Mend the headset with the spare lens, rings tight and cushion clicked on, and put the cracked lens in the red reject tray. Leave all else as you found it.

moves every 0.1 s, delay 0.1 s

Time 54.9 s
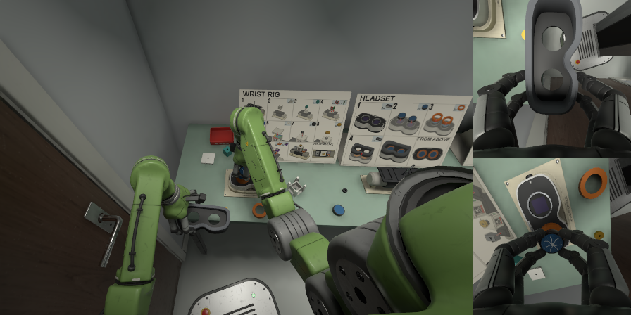C555 R506672353501600500460500408020t519482645i518518645m482518645r482482645e532631284 L463668308518598499496500400075t519545646i518454646m482458646r482541646e449622233 E483554

R474498508501532501500 Li502551484m502549482r502449482
R472499513505532502500 Li502551484m502549482r502449482
R471500519508531503500 Li502551484m502549482r502449482
R473500526510530504500 Li502551484m502549482r502449482
R477500531511529504500 Li502551484m502549482r502449482
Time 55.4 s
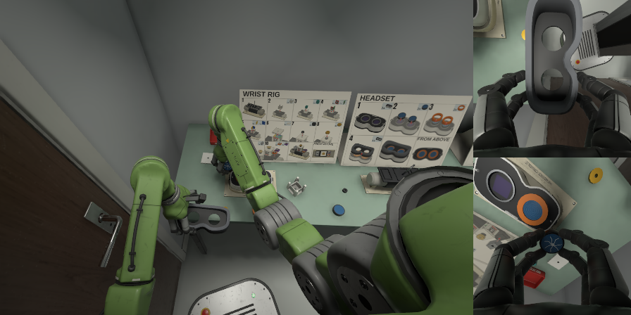C555 R489672361499600508412503452020t519482645i518518645m482518645r482482645e523632292 L463668308518598500496500400075t519545646i518454646m482458646r482541646e450622233 E483554

R481502535511527503500t500509496i499489496 Li502551484m502549482r502449482
R486503540510522503500 Li502551484m502549482r502449482
R493504546510513503500 Li502551484m502549482r502449482
R499506550511506502500 Li502551484m502549482r502449482
R502507551511503502500 Li502551484m502549482r502449482
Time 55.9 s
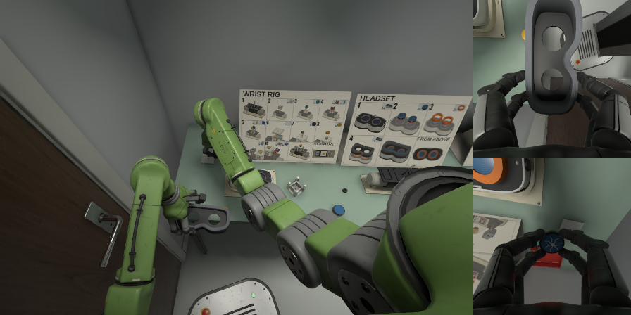C555 R481674381501597523401504488020t519482645i518518645m482518645r482482645e518628300 L463668308518598500496500400075t519545646i518454646m482458646r482541646e450622233 E483554

R504506549510503502500 Li502551484m502549482r502449482
R504504541509503501500 Li502551484m502549482r502449482
R504503529507502501500 Li502551484m502549482r502449482
R503501516 Li502551484m502549482r502449482
R502500507 Li502551484m502549482r502449482
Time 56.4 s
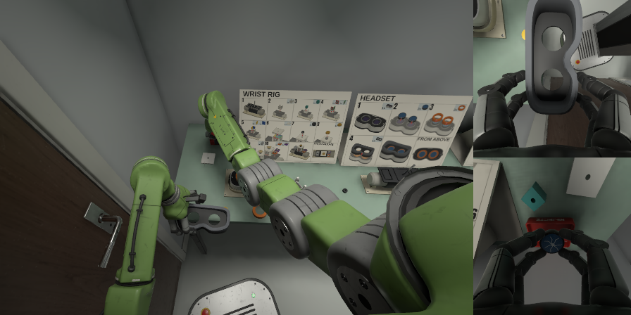C555 R482677405501593537400503495020t519482645i518518645m482518645r482482645e515618312 L463668308518598499496500400075t519545646i518454646m482458646r482541646e450622232 E483554

Li502551484m502549482r502449482
Li502551484m502549482r502449482
R501499499501500500500 Li502551484m502549482r502449482
Li502551484m502549482r502449482
Li502551484m502549482r502449482
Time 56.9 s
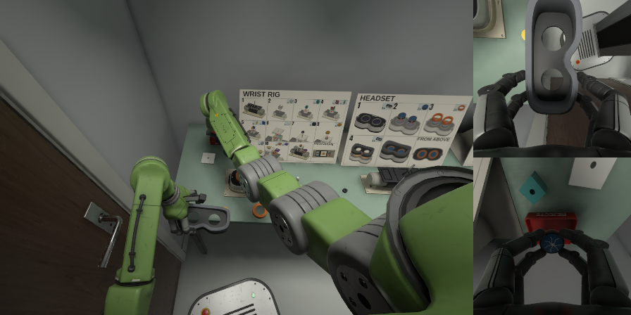C555 R482677407501592539400503495020t519482645i518518645m482518645r482482645e515618313 L463668308518598500496500400075t519545646i518454646m482458646r482541646e450622232 E483554

Li502551484m502549482r502449482
R501501501501500500500 Li502551484m502549482r502449482
R501508507502500500500 Li502551484m502549482r502449482
R501515512502500500500e497483511 Li502551484m502549482r502449482
R502518512502500500500 Li502551484m502549482r502449482
R502517509502500500500 Li502551484m502549482r502449482
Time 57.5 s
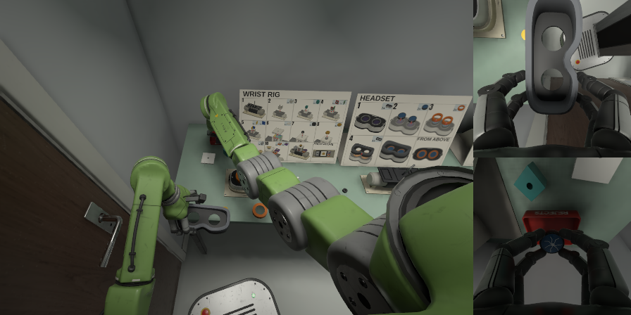C555 R482681410501591540400503495020t519482645i518518645m482518645r482482645e515615315 L463668308518598499496500400075t519545646i518454646m482458646r482541646e450622232 E483554

R501515504502500500500 Li502551484m502549482r502449482
R501511501 Li502551484m502549482r502449482
R501509498 Li502551484m502549482r502449482
R501505498 Li502551484m502549482r502449482
Li502551484m502549482r502449482
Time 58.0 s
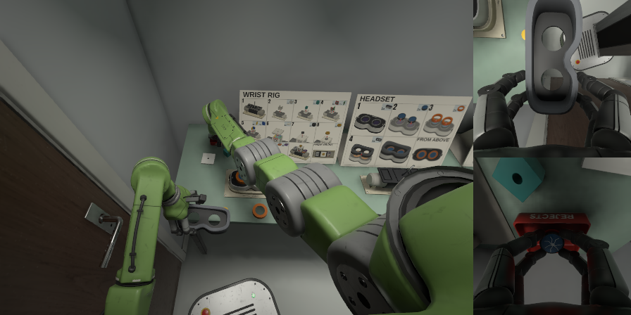C555 R483690413501591542400504495020t519482645i518518645m482518645r482482645e513608320 L463669308518598500496500400075t519545646i518454646m482458646r482541646e450622232 E483554

Li502551484m502549482r502449482
Li502551484m502549482r502449482
Li502551484m502549482r502449482
Li502551484m502549482r502449482
Li502551484m502549482r502449482
R501498497 Li503551484m502549482r502449482
Li503551484m502549482r502449482
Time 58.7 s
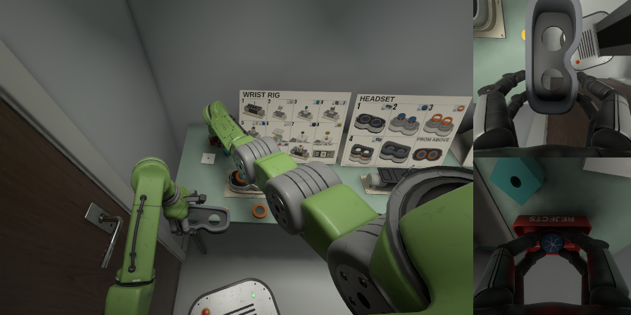C555 R483690413501590543400504495020t519482645i518518645m482518645r482482645e513609319 L463669308518598499496500400075t519545646i518454646m482458646r482541646e450622232 E483554

Li503551484m502549482r502449482
Li503551484m502549482r502449482
Li503551484m502549482r502449482
Ri500490497m500487495r500512496 Li503551484m502549482r502449482
Rt500504499i500495499m500494498r500505498 Li503551484m502549482r502449482
Rt500499500i500501500m500501500r500499500 Li503551484m502549482r502449482
Li503551484m502549482r502449482
